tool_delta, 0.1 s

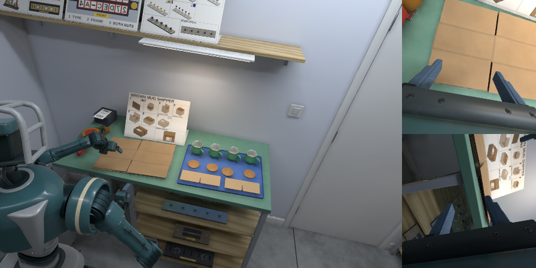R -291 1102 933, 11 25 96, 3 -97 25, 60. L -414 975 1110, 10 81 57, 99 -4 -12, 100. Base. Camera 1104, 6 59 81, 100 -10 0

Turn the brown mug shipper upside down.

R500499500501500500460 L481499546499509500500 B500500500
